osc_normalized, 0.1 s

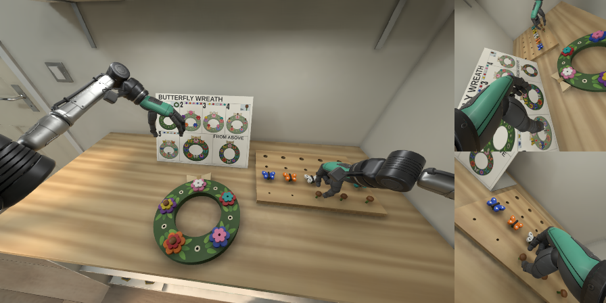R 471 -288 71, 0 1 -100, 99 10 0, 15, tips 15 26 124, 15 68 125, 6 43 75, -10 40 66, -21 39 59. L 620 251 178, 0 0 -100, -14 99 0, 78, tips 15 0 124, 21 -93 125, 4 -93 125, -12 -93 122, -27 -91 108. Base. Head 3 32. Camera 148 4 481, 78 4 -63, 5 -100 -1

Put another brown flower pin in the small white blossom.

[0.000, 0.006, -0.049, 0.000, 0.000, 0.000, 0.74, 0.003, 0.019, 0.000, 0.004, -0.019, 0.000, 0.000, 0.000, 0.000, 0.000, 0.000, 0.000, 0.000, 0.000, 0.000, 0.000, 0.000, 0.000, 0.000, 0.000, 0.000, -0.62, 0.000, 0.000, 0.000, 0.000, 0.000, 0.000, 0.000, 0.000, 0.000, 0.000, 0.000, 0.000, 0.000, 0.000, 0.000, 0.000, 0.000, 0.000, 0.000, 0.000]
